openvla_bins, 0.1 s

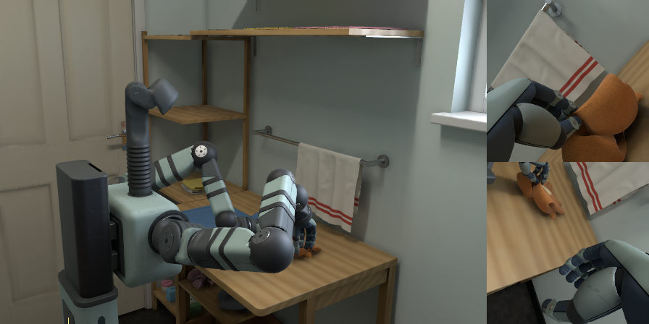R 157 238 1311, -1 97 24, 45 -21 87, 34, tips 13 16 104, 18 62 105, 3 63 105, -10 63 102. L 117 256 1617, 51 66 55, -64 72 -27, 0, tips 15 -41 101, 19 -51 106, 5 -47 105, -11 -42 102. Base. Camera 726, 1 -97 -25

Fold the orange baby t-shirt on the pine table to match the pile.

128 128 128 128 128 128 108 128 128 128 128 128 128 128 128 128 128 128 128 126 130 128 126 130 131 0 128 128 128 128 128 128 128 128 128 128 128 128 128 128 128
